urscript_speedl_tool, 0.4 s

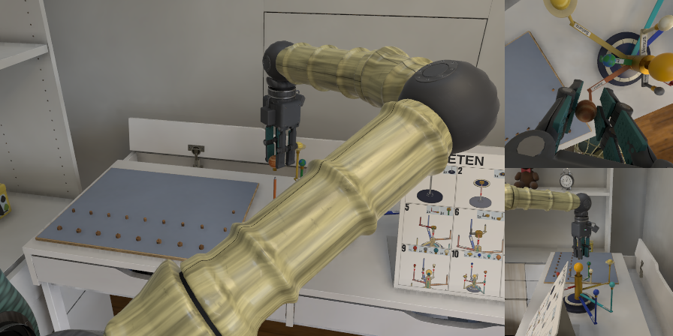R 67 470 970, 0 100 0, 55 0 -83, 29. Camera 669, 0 46 89, 100 0 0

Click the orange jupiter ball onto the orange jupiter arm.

speedl(in_tool([-0.014, 0.020, 0.012, 0.01, -0.03, 0.00]), a=5)
rq_move(211)
